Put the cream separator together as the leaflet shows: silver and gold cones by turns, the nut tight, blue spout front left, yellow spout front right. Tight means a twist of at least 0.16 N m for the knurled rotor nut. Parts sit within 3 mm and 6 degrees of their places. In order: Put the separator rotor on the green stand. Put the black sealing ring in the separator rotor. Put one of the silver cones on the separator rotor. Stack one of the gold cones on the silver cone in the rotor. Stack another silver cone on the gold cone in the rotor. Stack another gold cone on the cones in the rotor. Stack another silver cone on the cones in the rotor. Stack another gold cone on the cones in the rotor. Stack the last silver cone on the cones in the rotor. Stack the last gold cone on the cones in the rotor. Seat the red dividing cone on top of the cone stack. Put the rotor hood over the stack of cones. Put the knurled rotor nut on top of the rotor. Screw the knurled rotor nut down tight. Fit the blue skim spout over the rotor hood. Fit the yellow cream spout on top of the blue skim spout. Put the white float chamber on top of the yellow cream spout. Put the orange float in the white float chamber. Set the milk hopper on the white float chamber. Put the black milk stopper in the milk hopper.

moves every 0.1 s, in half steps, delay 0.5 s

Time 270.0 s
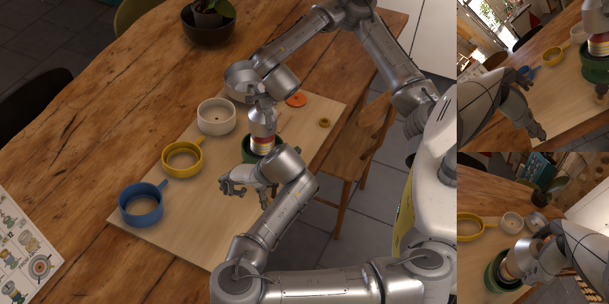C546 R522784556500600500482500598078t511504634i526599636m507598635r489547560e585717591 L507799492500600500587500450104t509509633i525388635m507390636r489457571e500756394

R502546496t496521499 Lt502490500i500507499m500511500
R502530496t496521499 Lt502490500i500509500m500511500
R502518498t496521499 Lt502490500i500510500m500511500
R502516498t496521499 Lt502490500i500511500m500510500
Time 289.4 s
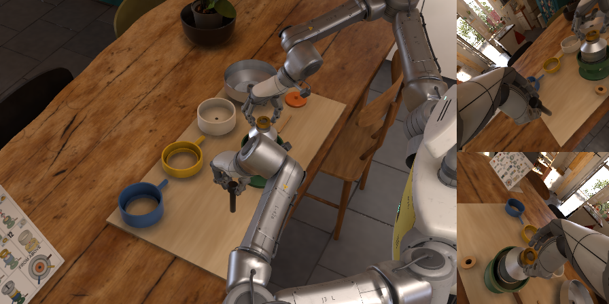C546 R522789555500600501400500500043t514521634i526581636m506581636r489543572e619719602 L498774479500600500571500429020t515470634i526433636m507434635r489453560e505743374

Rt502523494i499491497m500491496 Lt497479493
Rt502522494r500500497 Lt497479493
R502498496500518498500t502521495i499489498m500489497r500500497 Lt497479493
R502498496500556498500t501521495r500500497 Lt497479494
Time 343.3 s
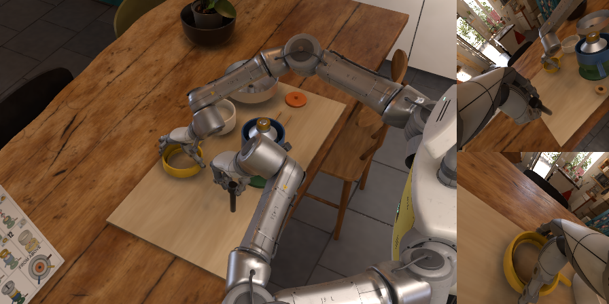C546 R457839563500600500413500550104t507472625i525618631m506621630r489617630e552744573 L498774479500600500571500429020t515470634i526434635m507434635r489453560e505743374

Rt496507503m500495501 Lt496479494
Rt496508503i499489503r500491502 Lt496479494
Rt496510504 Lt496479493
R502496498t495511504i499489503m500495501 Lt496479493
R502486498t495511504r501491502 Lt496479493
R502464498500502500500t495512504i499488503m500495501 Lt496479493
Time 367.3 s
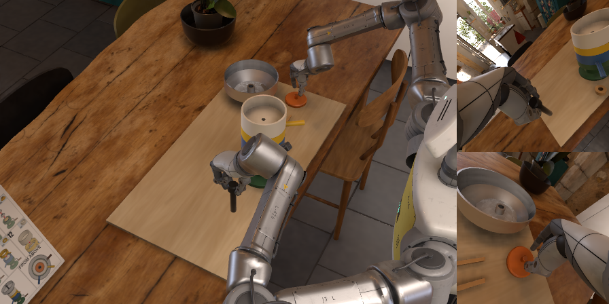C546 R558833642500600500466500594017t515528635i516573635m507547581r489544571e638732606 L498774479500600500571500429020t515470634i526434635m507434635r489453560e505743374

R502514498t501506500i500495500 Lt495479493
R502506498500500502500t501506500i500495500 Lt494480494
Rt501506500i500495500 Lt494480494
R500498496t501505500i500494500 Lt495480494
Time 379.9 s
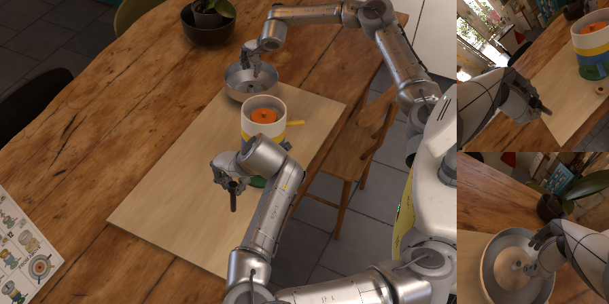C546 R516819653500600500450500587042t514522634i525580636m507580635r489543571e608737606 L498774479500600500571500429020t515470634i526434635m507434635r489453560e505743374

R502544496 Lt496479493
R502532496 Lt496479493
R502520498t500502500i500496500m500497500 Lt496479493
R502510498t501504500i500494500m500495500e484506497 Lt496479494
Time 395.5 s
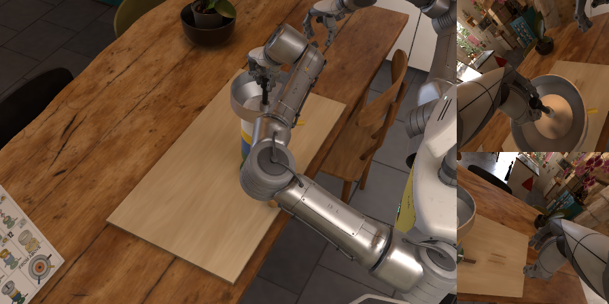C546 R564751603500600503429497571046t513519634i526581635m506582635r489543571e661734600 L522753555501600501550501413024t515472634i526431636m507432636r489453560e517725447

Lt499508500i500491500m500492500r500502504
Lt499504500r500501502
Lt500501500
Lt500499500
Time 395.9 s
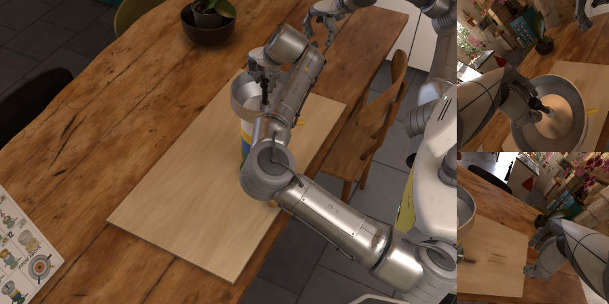C546 R564751603500600503429497571046t513519634i526581635m506582635r489543571e661734600 L522753555501600501550501414034t514476634i526425636m507425635r489454565e517725447

hold
L502490498
L502478496t500501500m500499500
L502456494t499504500i500496500m500495500e512474501
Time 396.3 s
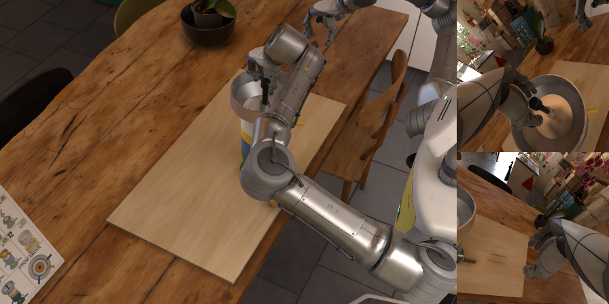C546 R564751603500600503429497571046t513519634i526581635m506582635r489543571e661734600 L522753555501600501550501413052t513484634i526416636m507416635r489457571e517725447

L501438486t499508500i500493500m500492500e514462499
L496446458500496500500t498510500i500490500m500490500
L491472424500490500500t498510500i500490500m500490500
L486494401500486500500
L487504395498486500500
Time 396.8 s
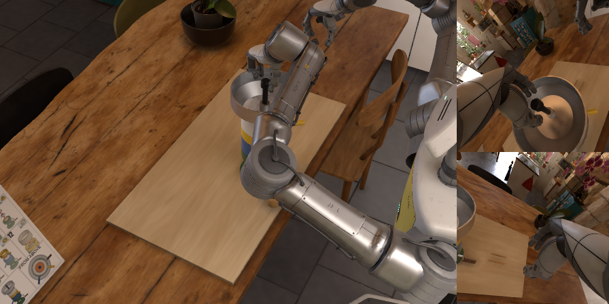C546 R564751603500600503429497571046t513519634i526581635m506582635r489543571e661734600 L522750555501600501550501414052t513483634i526415636m507415635r489456571e518724447

L489508397498486500500
L489508399496488500500e476498419
L489508399496488500500
L489508397496486500500
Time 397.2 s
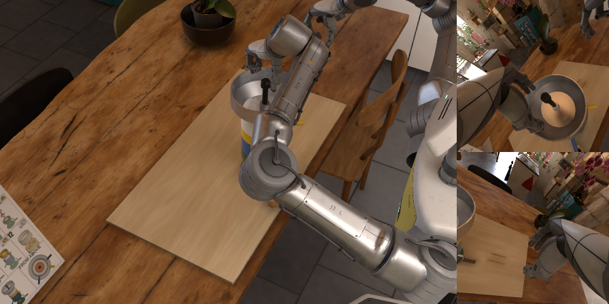C546 R564751603500600503429497571046t513519634i526581635m506582635r489543571e661733600 L521742545500600502554501416076t511495634i526403636m507403635r489456571e517718440

L489508399498488498500
L488506403498488498500
L491506424496490500500
L496504448496494500500
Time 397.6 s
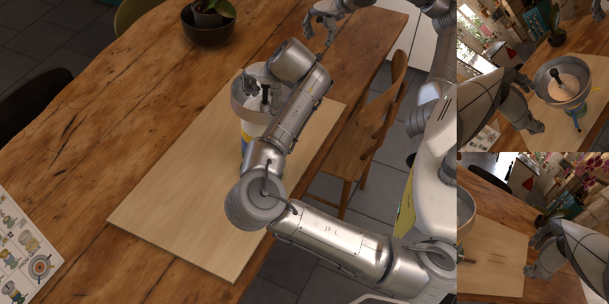C546 R564751603500600503429497571046t513519634i526581635m506582635r489543571e662733600 L518744524500600501562501422080t511497634i526401636m507401635r489456571e510718422

L499502474
L499500488498498500500
hold
hold
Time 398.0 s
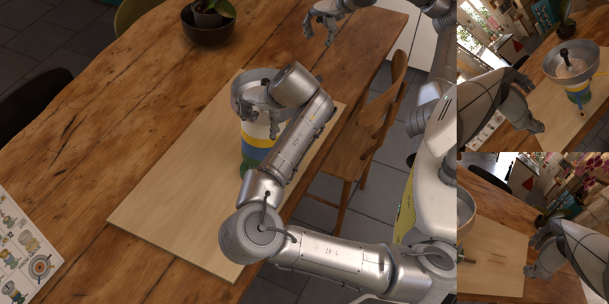C546 R564751603500600503429497571046t513519634i526581635m506582635r489543571e662733600 L516745503500600501569501428080t511497634i526401636m507401635r489456571e507719403

hold
hold
hold
hold
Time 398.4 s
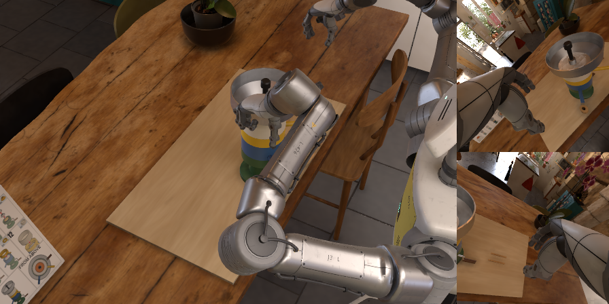C546 R564751603500600503429497571046t513519634i526581635m506582635r489543571e662733600 L515746498500600500571500429080t511497634i526401636m507401635r489456571e507719397

hold
hold
hold
hold
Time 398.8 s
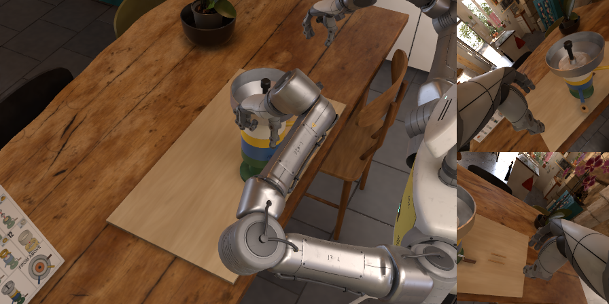C546 R564751603500600503429497571046t513519634i526581635m506582635r489543571e662733600 L515746498500600499571500430080t511497634i526401636m507401635r489456571e507719397

hold
hold
hold
hold
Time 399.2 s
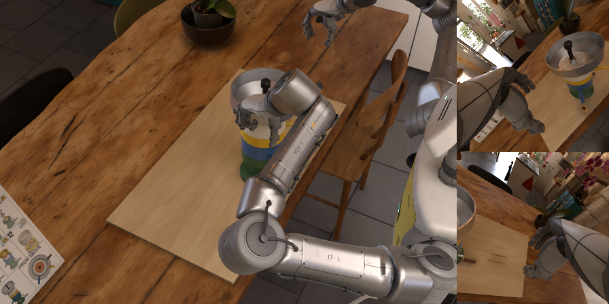C546 R564751603500600503429497571046t513519634i526581635m506582635r489543571e662733600 L515746498500600499571500429080t511497634i526401636m507401635r489456571e507719397

done
